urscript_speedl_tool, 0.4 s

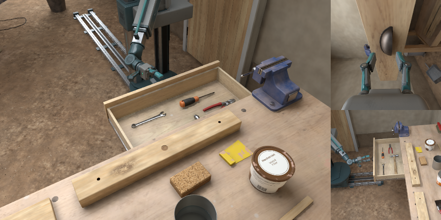R -36 829 1048, 67 0 -74, 0 100 0, 52. Camera 879, -1 70 71, 100 1 0

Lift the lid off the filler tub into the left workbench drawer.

speedl(in_tool([0.017, -0.102, -0.003, -0.02, 0.00, 0.00]), a=5)
rq_move(116)
